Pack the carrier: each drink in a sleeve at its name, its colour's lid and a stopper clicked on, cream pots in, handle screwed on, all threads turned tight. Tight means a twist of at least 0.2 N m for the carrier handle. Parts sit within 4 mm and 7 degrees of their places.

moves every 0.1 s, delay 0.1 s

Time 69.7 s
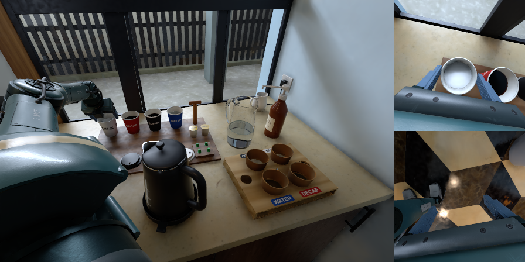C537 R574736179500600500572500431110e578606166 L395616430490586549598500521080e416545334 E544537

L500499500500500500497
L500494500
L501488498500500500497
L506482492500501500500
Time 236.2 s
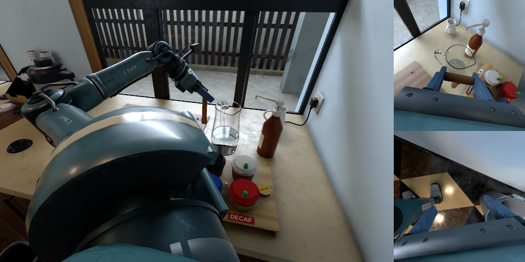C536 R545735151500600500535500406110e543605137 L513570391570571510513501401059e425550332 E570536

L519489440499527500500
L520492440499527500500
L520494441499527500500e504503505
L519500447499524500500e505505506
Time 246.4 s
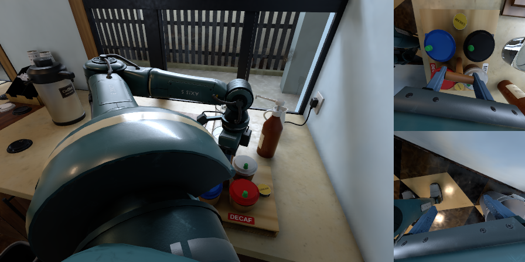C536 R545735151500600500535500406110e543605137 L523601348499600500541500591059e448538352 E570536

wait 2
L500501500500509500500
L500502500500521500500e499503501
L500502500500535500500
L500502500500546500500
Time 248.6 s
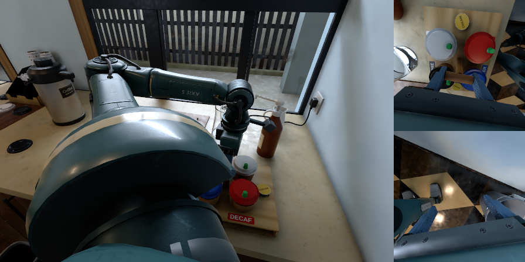C536 R545735152500600500535500406110e543605137 L523602348499600500440500420059e448538352 E570536

L498502501500553500500
L498502501500553500500
L498502501500554500500
L498502501500554500500
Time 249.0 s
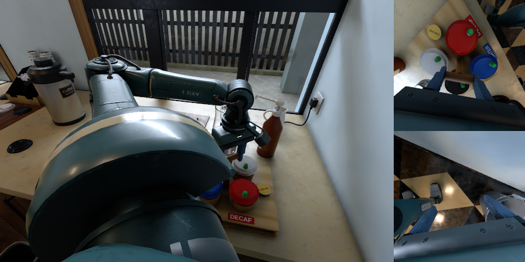C536 R545735152500600500535500406110e543605137 L523602348499600500401499485059e448538352 E570536

L499502501500553500500e498501500
L499502501500551500500
L499502501500542500500
L499502501500530500500
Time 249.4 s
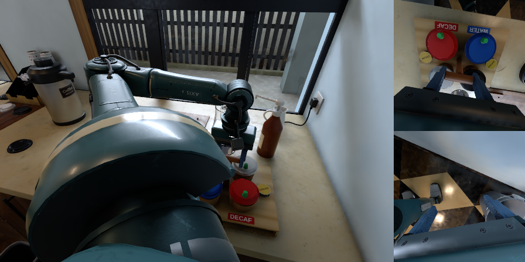C536 R545735152500600500535500406110e543605137 L523602348499600500412499548059e448538352 E570536

L499502501500516500500
hold
hold
L500500500
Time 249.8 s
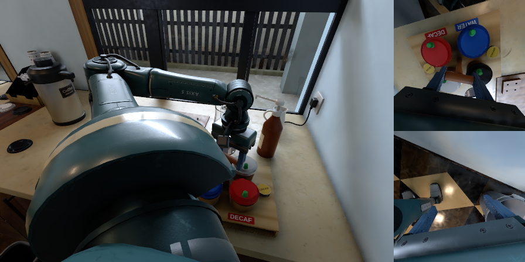C536 R545735152500600500535500406110e543605137 L523602348499600500423499564059e448538352 E570536

hold
hold
hold
L500500500500500500514
hold
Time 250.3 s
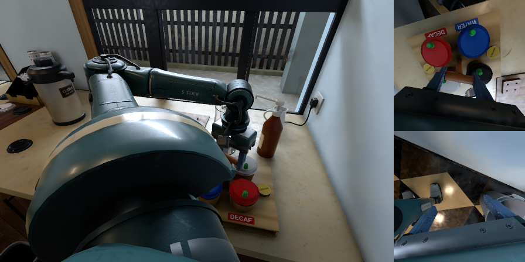C536 R545735151500600500535500406110e543605137 L523602348499600500423499564066e448538352 E570536

hold
hold
L500500500500499500500
L500501501500492500500
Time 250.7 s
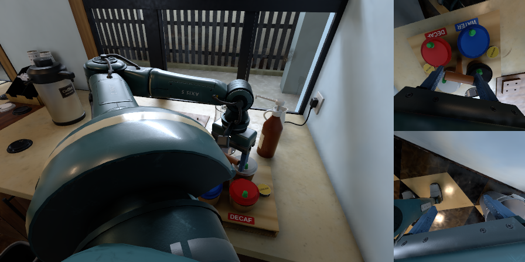C536 R545735151500600500535500406110e543605137 L523602348499600500422499563073e448538352 E570536

L500502501500482500500
L500501501500467500500
L500500500500455500500
L500500500500448500500
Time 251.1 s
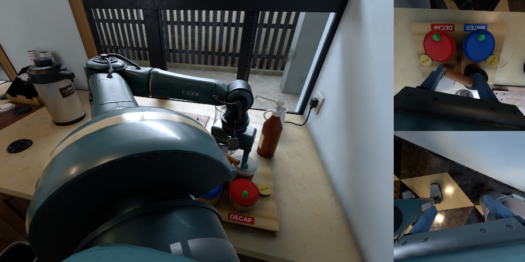C536 R545735151500600500535500406110e543605137 L523602348499600500403499524073e449538352 E570536

L500501500500446500500
L500500500500445499500
L500500500500446499500e498504500
L499500500500446500500
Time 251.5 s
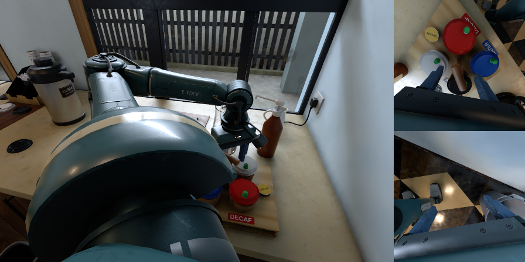C536 R545735152500600500535500406110e543605137 L523602348500600500420500440073e448538352 E570536

L500500500500446500500
L500500500500446500500
L500500500500447500500
L500500500499446500500
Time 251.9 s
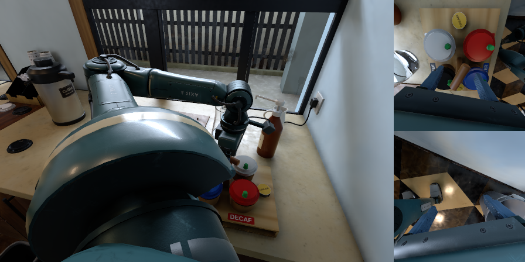C536 R545735152500600500535500406110e543605137 L523602348500600500476500403073e448538352 E570536

L500500500500445500500
L500500500500446500500
L500500500500447500500
L500500500500446500500e499504501
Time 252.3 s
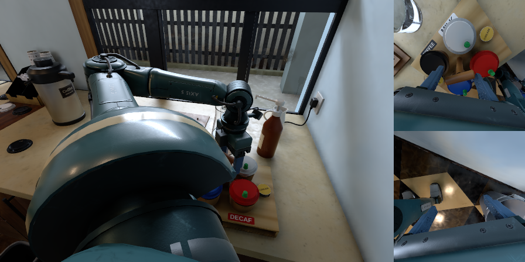C536 R545735152500600500535500406110e543605137 L523602348500600500552500415073e448537352 E570536

L500500500500445500500
L500500500500445500500
L500500500500446500500
L500500500500446500500
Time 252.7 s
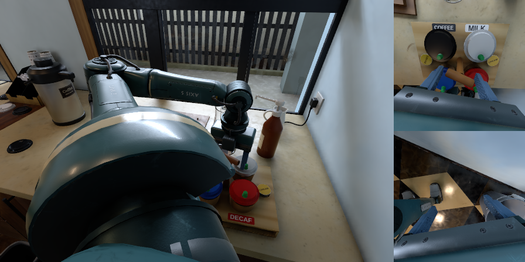C536 R545735151500600500535500406110e543606137 L523602348500600500599500488073e448538352 E570536

L500500500500446500500
L500500500500446500500
L500500500500447500460
L500500500499455500460e499503500
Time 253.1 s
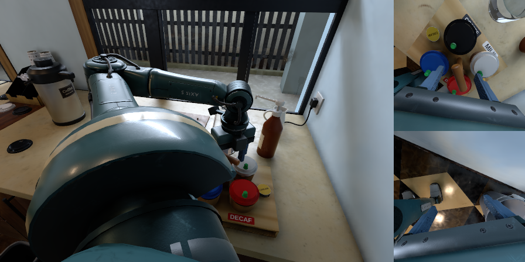C536 R545735152500600500535500406110e543606137 L523602348500600500585500553070e448538352 E570536

L500500500499467500460
L500500500500482500500
hold
L500500500500499500500
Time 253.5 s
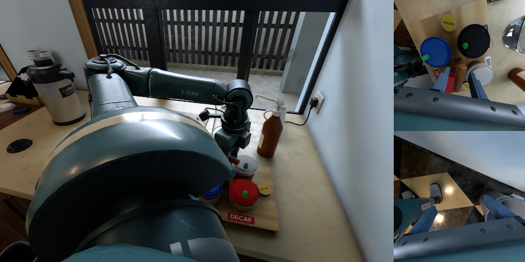C536 R545735151500600500535500406110e543605137 L523602348500600500564500577034e448538352 E570536

L500500500500500500474
hold
hold
hold
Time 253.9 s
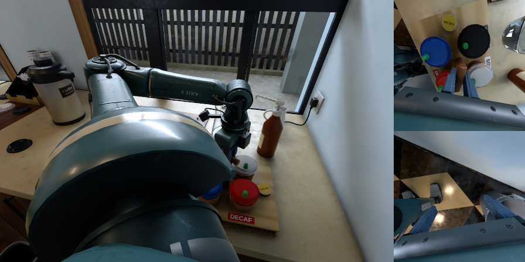C536 R545735151500600500535500406110e543605137 L523602348500600500564500577017e448538352 E570536

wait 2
L500500499500510500500
L500500499500522500500
L500500499500537500500
L500500499500548500500
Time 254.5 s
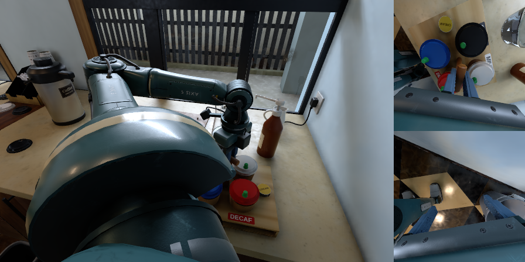C536 R545735151500600500535500406110e543605137 L523602348500600500584500555017e448538352 E570536

L500500499500553500500
L499500499500555500500
L499500499500555500500
L499500499500555500500e499504501
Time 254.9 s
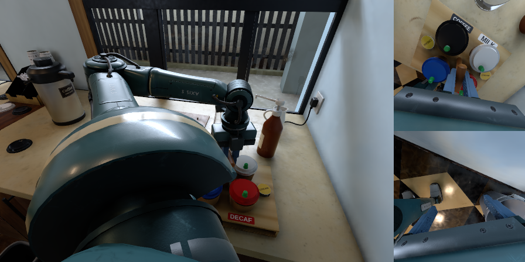C536 R545735151500600500535500406110e543605137 L523602348500600500600500490017e448537352 E570536

L499500499500555500500
L498500499500555500500
L498500499500555500500
L498500499500555500500
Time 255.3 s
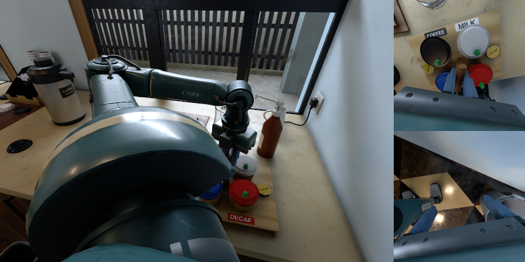C536 R545735151500600500535500406110e543605137 L523602348499600500563500422017e448538352 E570536

L498500500500555500500
L498500500500555500500
L498500500500555500500
L498500500500555500500
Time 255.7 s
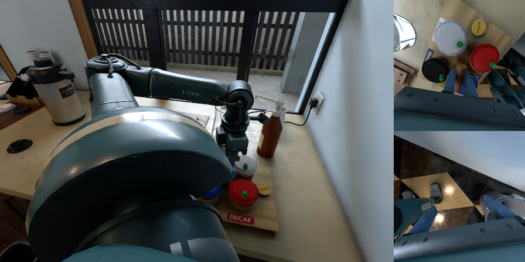C536 R545735152500600500535500406110e543605137 L523602348499600500489500401017e449538352 E570536

L498500501500555500500e498503500
L498500501500554500500
L498500501500555500500
L498500501500555500500
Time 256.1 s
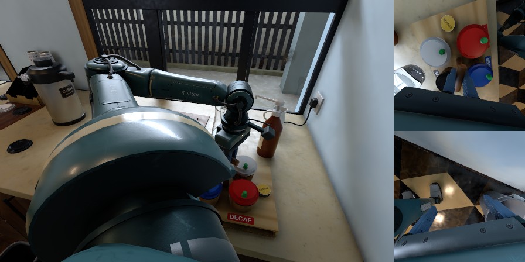C536 R545735152500600500535500406110e543605137 L523602348499600500421499438017e449538352 E570536

L499500502500555500500
L499500502500554500500
L499500502500555500500
L499500502500553500500e498503500
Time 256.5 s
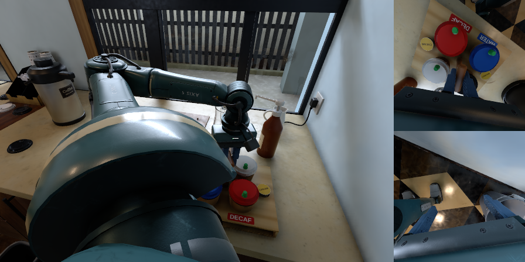C536 R545735152500600500535500406110e543605137 L523602348499600500401499513017e449537352 E570536

L500500502500543500500
L500500502500530500500
L500500502500516500500
hold
